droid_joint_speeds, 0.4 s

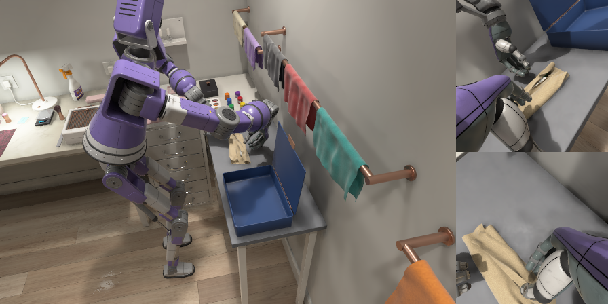R joints 82 4 -81 47 79 -77 27, 459 34 781, -75 -1 -67, 63 31 -71, 22, tips 15 28 124, 21 65 126, 4 65 125, -13 65 122. L joints 35 58 -62 130 11 -51 53, 318 123 785, -5 -9 -99, -91 42 1, 96, tips 15 12 123, 21 -104 125, 4 -106 125, -12 -107 122. Torso joints 460. Base. Camera 232 -1137 1757, 8 75 -65, 99 -16 -6

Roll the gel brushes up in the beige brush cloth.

[0.01, 0.00, 0.00, 0.01, 0.00, 0.00, 0.00, 0.78, 0.000, 0.000, 0.000, 0.000, 0.000, 0.000, 0.000, 0.000, 0.000, 0.000, 0.000, 0.000, -0.62, -0.01, 0.00, 0.06, -1.10, 0.33, 0.40, 0.00, 0.000, 0.000, 0.000, 0.000, 0.000, 0.000, 0.000, 0.000, 0.000, 0.000, 0.000, 0.000, -0.002, 0.000, 0.000, 0.000]
